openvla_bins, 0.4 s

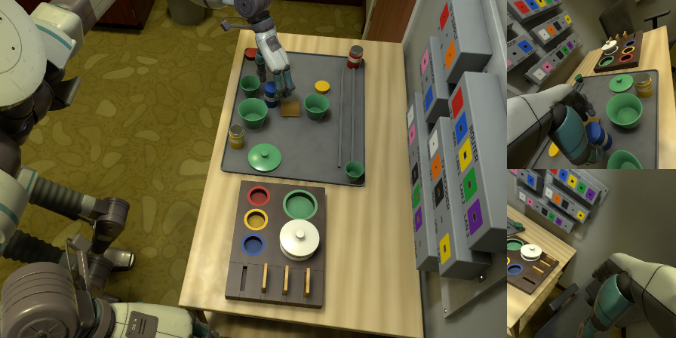R -131 277 702, 1 54 84, 99 10 -7, 119, tips 21 -14 152, 30 130 154, 6 130 155. L 55 -252 1316, 0 55 84, -61 -66 43, 64, tips 21 -16 153, 34 -100 155, 9 -100 155. Base. Camera 1060, -1 -54 -84

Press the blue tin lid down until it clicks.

128 128 128 128 128 128 255 128 128 128 128 128 128 128 128 128 119 113 124 128 128 128 138 128 128 128 128 128 128 128 128 128 128 128 128
